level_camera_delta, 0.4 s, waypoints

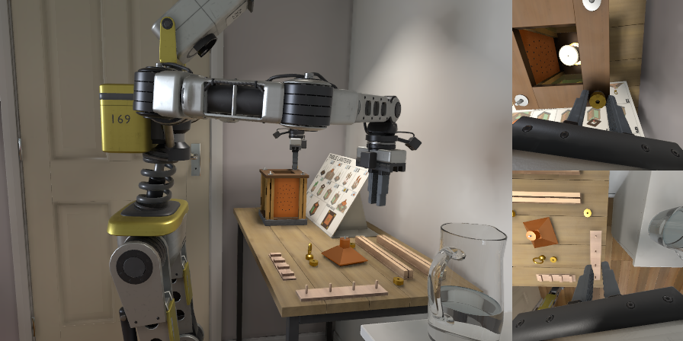R 288 184 832, 0 100 0, 42 0 -91, 16. L 170 200 1537, 0 100 0, 14 0 99, 31. Base. Camera 1199, 0 14 99, 100 -2 0

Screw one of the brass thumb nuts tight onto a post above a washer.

R500500500 L500500500500502500481 B500500500
